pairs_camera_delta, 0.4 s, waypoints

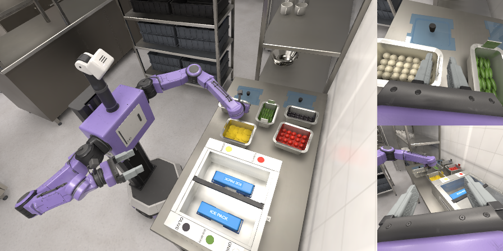R -207 137 828, 85 -39 36, 51 47 -72, 94. L 347 -132 1308, 48 -25 84, 87 30 -40, 32. Base. Camera 1072, -15 -62 -77

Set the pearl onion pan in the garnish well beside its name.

R: position x=+0 y=+0 z=+0 | L: position x=+1 y=+6 z=+8 rotation rx=-0.1 ry=+0.0 rz=+0.1 | base forward=+0 left=+0 turn_left=+0.0
